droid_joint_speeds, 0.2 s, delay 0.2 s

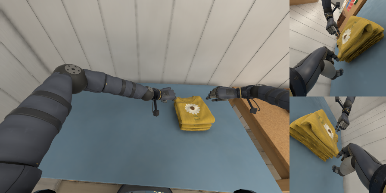R joints 85 59 -124 51 1 66 42, 584 -427 95, 40 25 -88, 6 95 30, 17, tips 15 24 124, 15 69 125, 7 43 74, -10 40 66, -21 39 60. L joints 90 5 -123 80 1 -9 76, 573 -157 97, 41 -23 -88, -10 95 -30, 17, tips 15 -24 124, 15 -70 125, 6 -44 74, -10 -40 66, -21 -40 59. Torso joints 719. Base. Head 0 48. Camera 129 0 629, 67 0 -74, 0 -100 0

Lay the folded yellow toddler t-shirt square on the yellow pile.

[0.23, 0.12, -0.06, 0.21, -0.20, -0.09, 0.15, 0.82, 0.000, 0.000, 0.000, 0.000, 0.000, 0.000, 0.000, 0.000, 0.000, 0.000, 0.000, 0.000, 0.000, 0.000, 0.000, 0.34, -0.13, -0.21, 0.10, 0.29, 0.03, 0.09, 0.82, 0.000, 0.000, 0.000, 0.000, 0.000, 0.000, 0.000, 0.000, 0.000, 0.000, 0.000, 0.000, 0.000, 0.000, 0.000, -0.001, 0.000, 0.000, 0.00, 0.00, 0.00]
